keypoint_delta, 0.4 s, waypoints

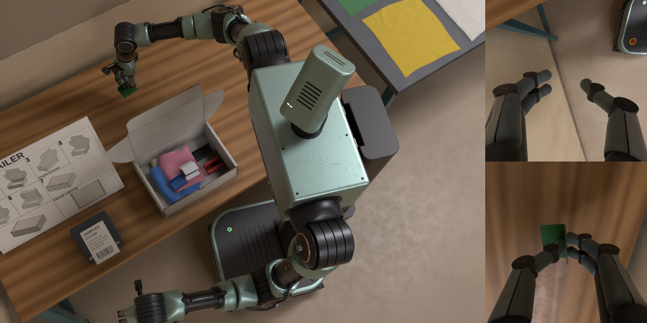R -304 1588 916, -15 98 -10, -65 -2 76, 0, tips 0 -7 145, 12 7 146, -12 7 146. L -193 1519 151, -23 97 5, 95 21 24, 41, tips 0 29 146, 12 -29 147, -12 -29 147. Base. Camera 2476, 6 93 37, 100 -6 0

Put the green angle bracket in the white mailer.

R531451535512500498501498483t500514493i500490495m500489495 L500500500495499499504501501t500499500i500501500m500501500 B500500500
